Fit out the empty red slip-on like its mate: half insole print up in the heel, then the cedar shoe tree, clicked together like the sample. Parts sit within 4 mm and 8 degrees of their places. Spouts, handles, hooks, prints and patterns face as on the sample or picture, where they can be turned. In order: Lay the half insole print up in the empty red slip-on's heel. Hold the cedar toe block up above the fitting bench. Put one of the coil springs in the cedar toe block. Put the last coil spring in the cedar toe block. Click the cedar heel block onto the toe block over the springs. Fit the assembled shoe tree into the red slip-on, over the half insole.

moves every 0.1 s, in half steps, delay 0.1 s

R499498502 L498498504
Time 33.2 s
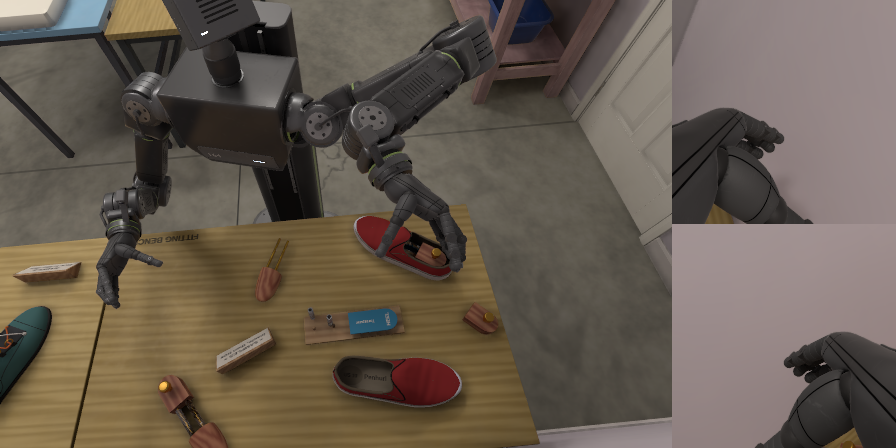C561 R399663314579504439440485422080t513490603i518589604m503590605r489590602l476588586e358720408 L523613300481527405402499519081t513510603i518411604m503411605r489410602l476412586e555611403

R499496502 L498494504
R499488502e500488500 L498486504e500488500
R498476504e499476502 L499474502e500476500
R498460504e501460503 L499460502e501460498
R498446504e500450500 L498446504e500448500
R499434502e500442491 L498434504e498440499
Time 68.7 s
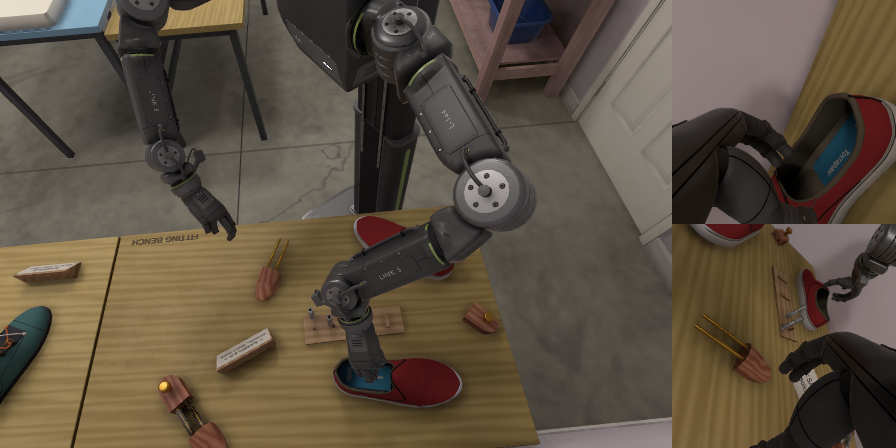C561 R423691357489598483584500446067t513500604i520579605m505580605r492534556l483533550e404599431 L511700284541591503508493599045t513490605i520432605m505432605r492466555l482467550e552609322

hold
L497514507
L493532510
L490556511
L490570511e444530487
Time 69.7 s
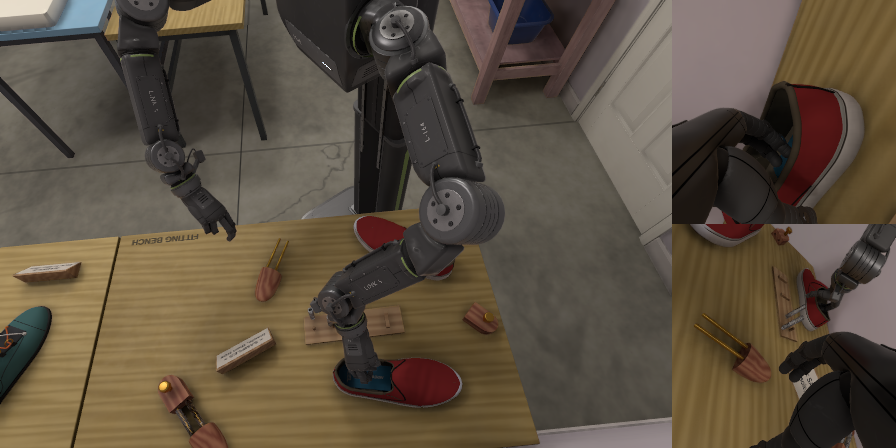C561 R423691357489598483584500446067t513500604i520579605m505580605r492534556l483533550e404599431 L509716286541591503507493599045t513490605i520432605m505432605r492466555l482467550e542616320

L501516503
hold
hold
hold
L502500501
L504500497i501500500
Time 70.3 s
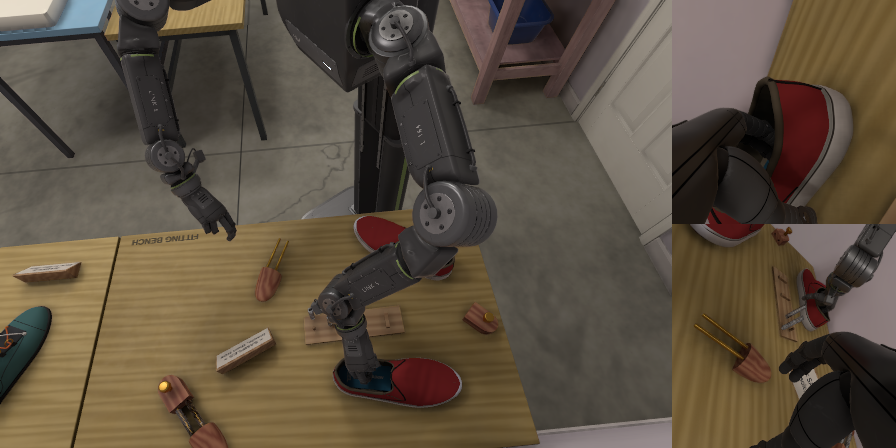C561 R423691357489598483584500446067t513500604i520579605m505580605r492534556l483533550e404599431 L509719286541591503508493599045t513490605i519432605m505432605r492466555l482467550e540618320

L505500498
L506500496
L506500496
L506500496
Li500498501
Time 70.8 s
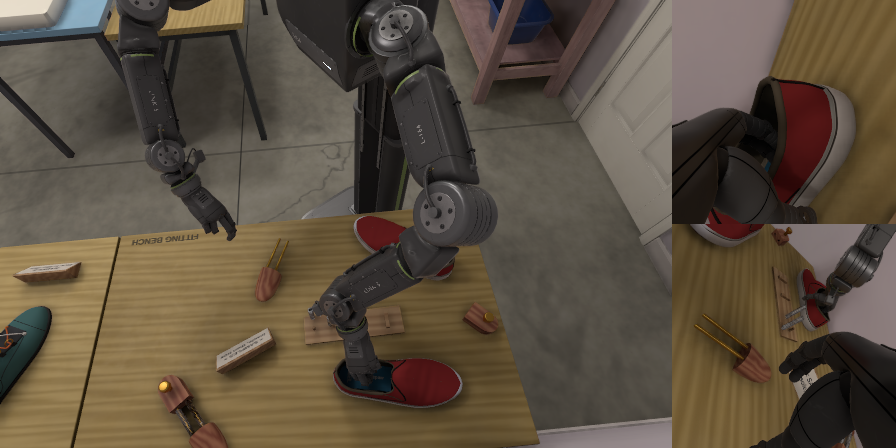C561 R423691357489598483584500446067t513500604i520579605m505580605r492534556l483533550e405599431 L510719285541591503508494600045t513490605i520433605m505432605r492466555l482467550e540618320

hold
Li500497501
hold
Li501497500
hold
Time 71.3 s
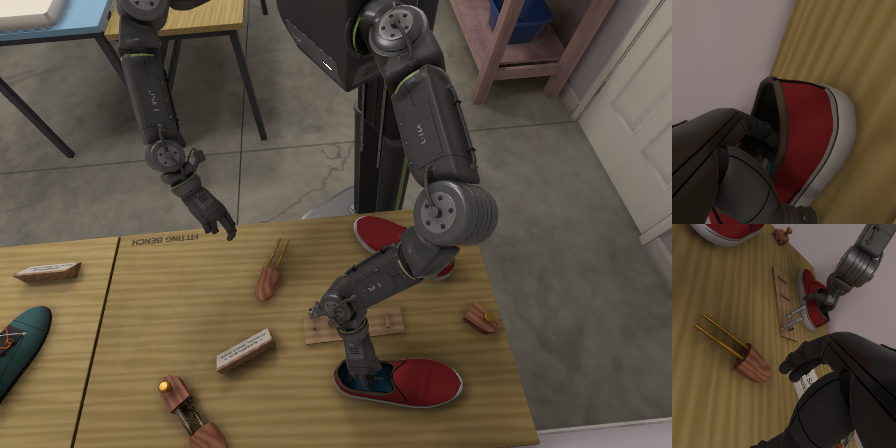C561 R423691357489598483584500446067t513500604i520579605m505580605r492534556l483533550e405599431 L510719285541591503508494600045t513490605i520432606m505432605r492466555l482467550e540618320

L504500502i501497500
L504498500i501497500
L505498498
L505496498
L505494498i500498499
L503490499
L501484503i500501500
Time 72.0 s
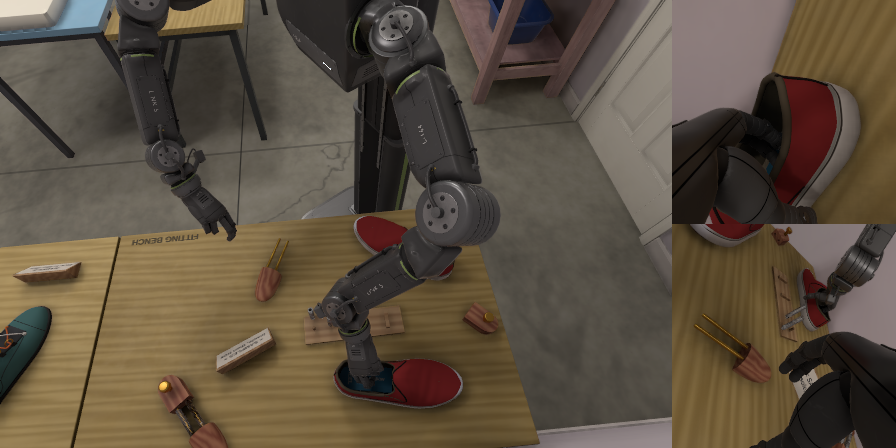C561 R423691357489598483584500446067t513500604i520579605m505580605r492534556l483533550e405599431 L511719284541591503508493599046t513490605i520430605m505432605r492466555l482467550e541618320

L500480504
L500470504
L501456503i499501500
L499440502
L501424503
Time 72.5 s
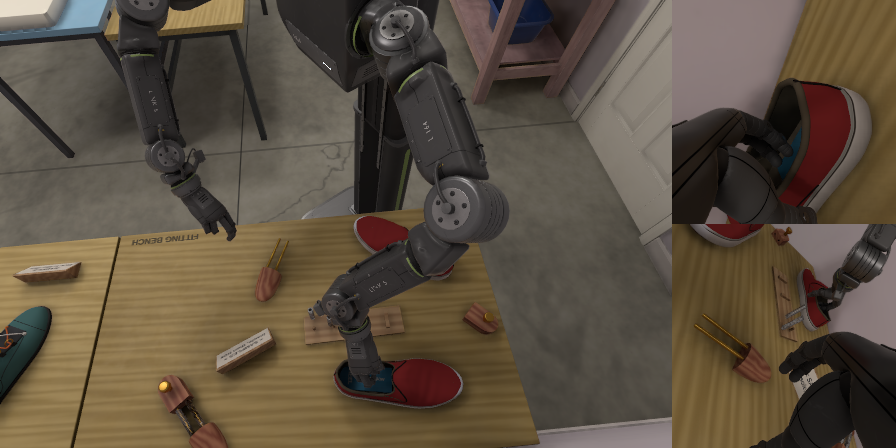C561 R423691357489598483584500446067t513500604i520579605m505580605r492534556l483533550e404599431 L511714284541591503508493599046t513490605i520431605m505432605r492466555l482467550e543616320

L501420503
L501428503
L501448503
hold
hold
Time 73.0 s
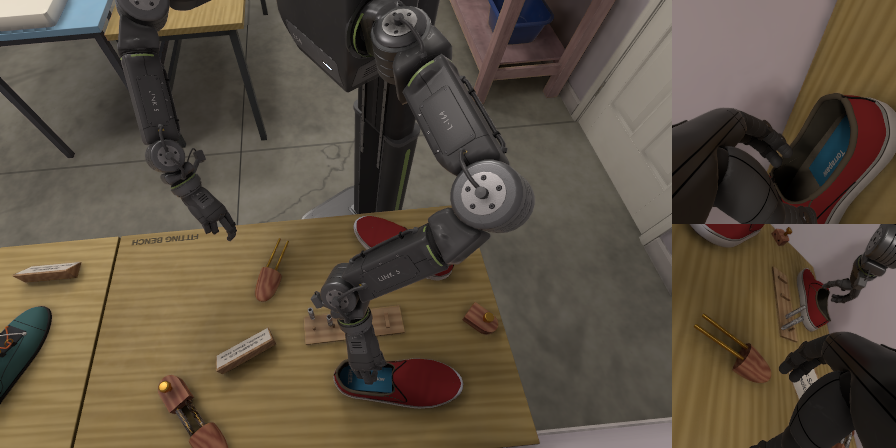C561 R423691357489598483584500446067t513500604i520579605m505580605r492534556l483533550e404599431 L511701284541591503508493599046t513490605i520431605m505432605r492466555l482467550e551610322

hold
hold
L501486503
L501474503
L501458503
L501448503
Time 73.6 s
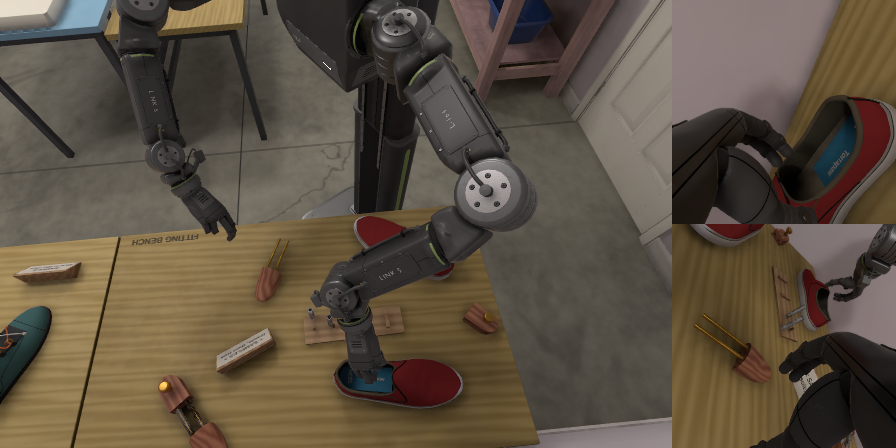C561 R423691357489598483584500446067t513500604i520579605m505580605r492534556l483533550e404599431 L511699284541591503507493600046t513490605i520431605m505432605r492466555l482467550e553609322

L501450503
L501458503
L501474503
hold
hold
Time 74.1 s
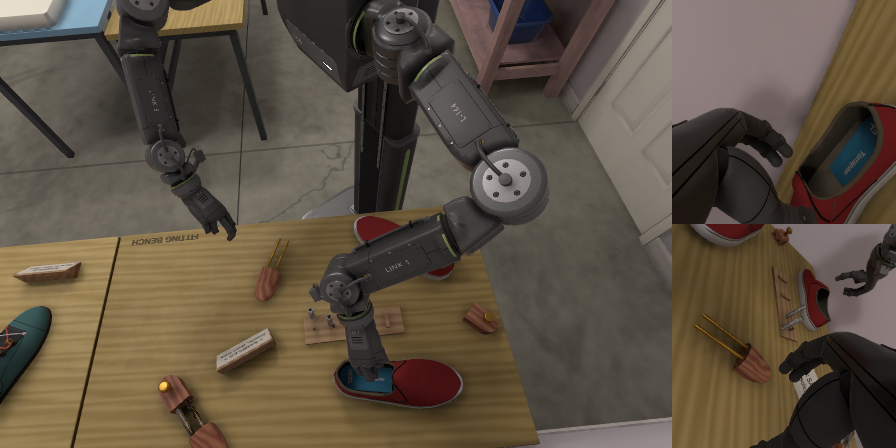C561 R423691357489598483584500446067t513500604i520579605m505580605r492534556l483533550e404599431 L511690284541591503508493599046t513490605i520431605m505432605r492466555l482467550e557607324

hold
hold
B500500503
B501499510
B502497522
B503495535
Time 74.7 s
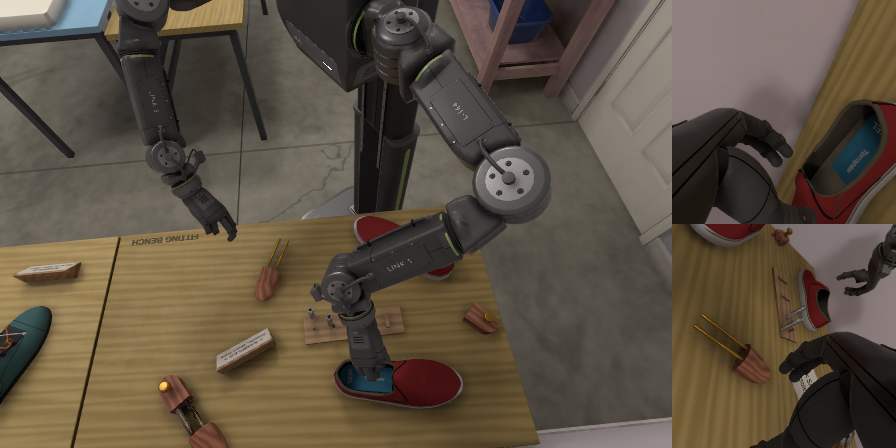C561 R424691356489598482584500446067t513500604i520579605m505580605r492534556l483533550e405599430 L512690284541591503507493600046t513490605i520431605m505432605r492466555l482467550e558607324

B504494546
L500496504 B506493556
B507493565
B507492572
B507491577
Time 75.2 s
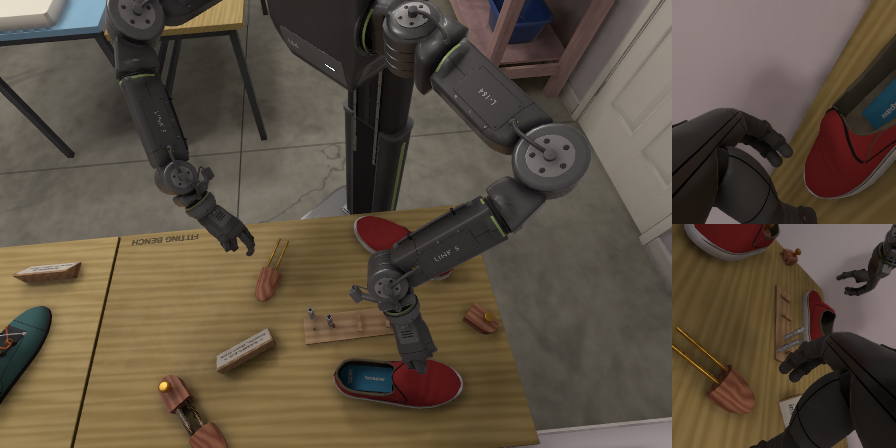C561 R437691344492598481592500462067t513500604i520579605m505580605r492534556l483533550e405599414 L536690288540591510489493599046t513490605i520431605m505432605r492466555l482467550e575607335

B508490581
B508490583
B508490583
B508491580
B508491576
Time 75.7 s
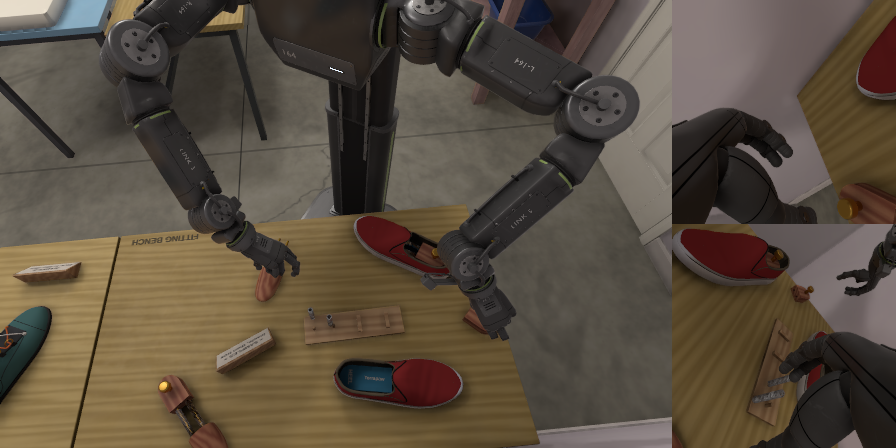C561 R463691329498598479599500489067t513500604i520579605m505580605r492534556l483533550e413599387 L574690303535591521462493592046t513490605i520431605m505432605r492466555l482467550e597607360

B507492571
B506492564
L498498504 B505494555
B504495544
B503496533
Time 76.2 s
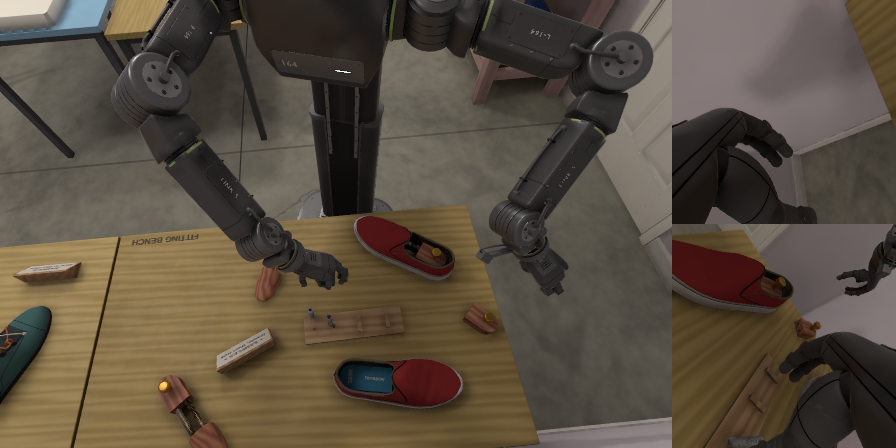C561 R487691322503598480599500514067t513500604i520579605m505580605r492534556l483533550e425599366 L602690324529591529441493580046t513490605i520431605m505432605r492466555l482467550e611607385

B502497521
hold
hold
hold
R486504507504504500500t500499500i500501500 B500500501
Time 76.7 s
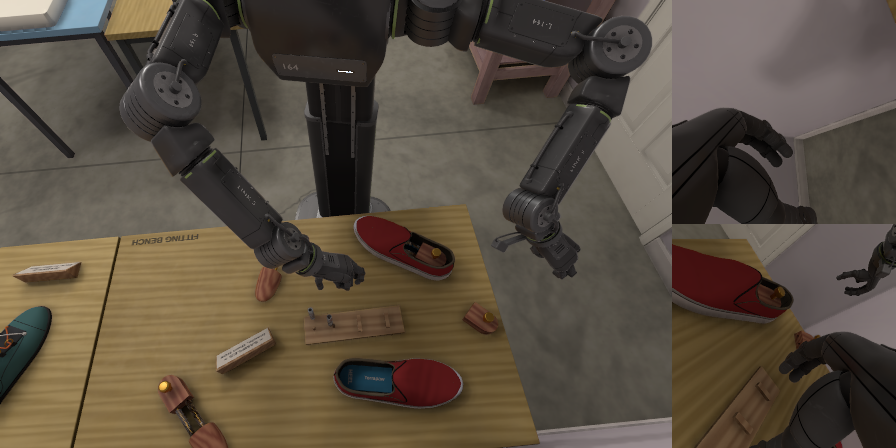C561 R494691321504598480598500520067t513500604i520579605m505580605r492534556l483533550e429599361 L608690331527591531435493576046t513490605i520431605m505432605r492466555l482467550e613607392

R472510509509510500500e477514502
R448520516516518499500e455524507
R426528521521524499500e435536511
R408538525528530498500e417544521
R396542528532534497500e413550525
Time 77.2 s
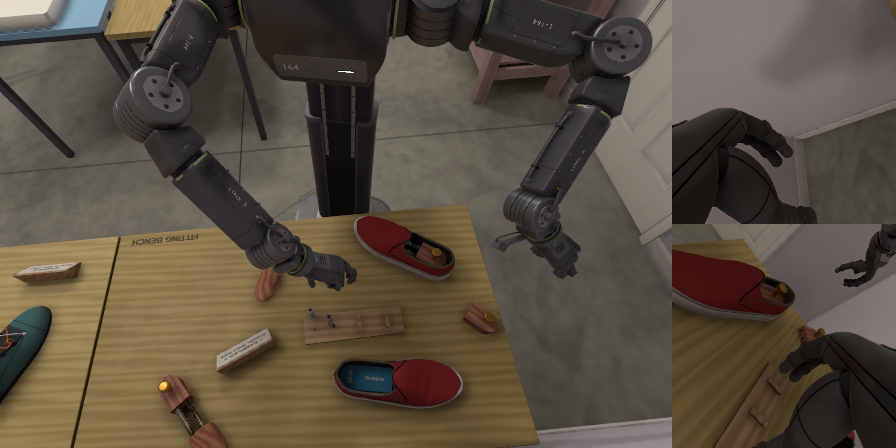C561 R489694323503599486599499513068t513499604i520580605m505580605r492534556l483533550e423601362 L609690331527591531435493576046t513490605i520431605m505432605r492466555l482467550e613607392

R391546530534536498500
R386548530534538498500
R383550533534538498500
R378552533534536498500e428548541
R384554531531534499500e432554545
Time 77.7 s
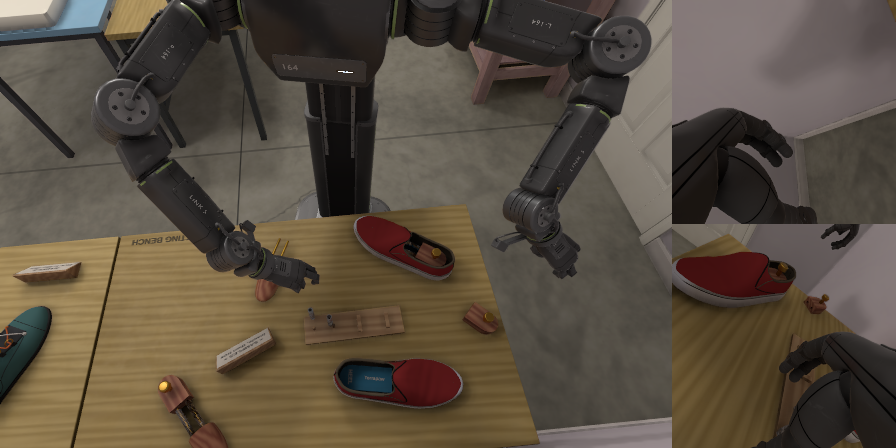C561 R468703329504600507599497488068t513499604i520580605m505580605r492534556l483533550e407609367 L608690331527591531435493576046t513490605i520431605m505432605r492466555l482467550e613607392

R393554529527528499500e444556544
R418548523520522500500e465548532
R446540517513514500500
R473526510
R489514506
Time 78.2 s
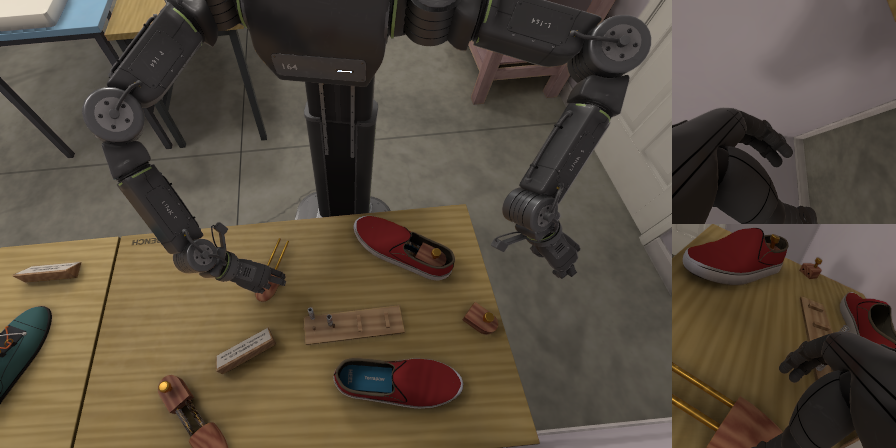C561 R449712335508597523595500470068t513499604i520580605m505580605r492534556l483533550e396619375 L608690331527591531435493576046t513490605i520431605m505432605r492466555l482467550e613607392

hold
hold
R498500504
hold
R498506504
R498516504
